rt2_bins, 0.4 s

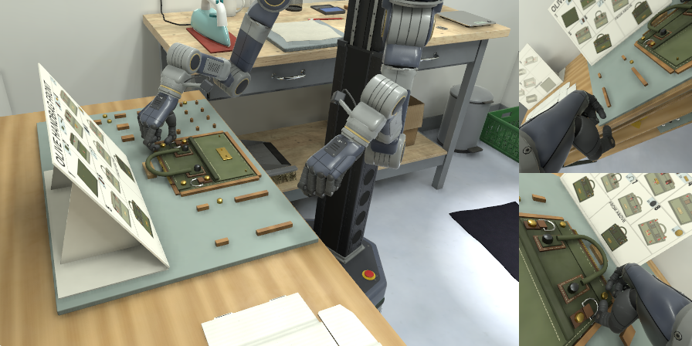R 508 -180 18, 0 0 -100, 99 17 0, 11, tips 18 29 106, 18 65 108, 6 44 74, -10 40 66, -21 39 59. L 417 271 70, -1 0 -100, -97 26 1, 6, tips 18 -31 107, 18 -62 108, 7 -44 74, -9 -40 66, -21 -39 60. Base. Camera 1077 736 640, -60 -58 -55, -72 70 4

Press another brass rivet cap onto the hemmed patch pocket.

0 130 109 141 128 128 145 222 128 128 128 128 128 128 128 128 128 128 128 128 128 128 128 128 128 128 128 128 128 238 128 128 128 128 128 128 128 128 128 128 128 128 128 128 128 128 128 128
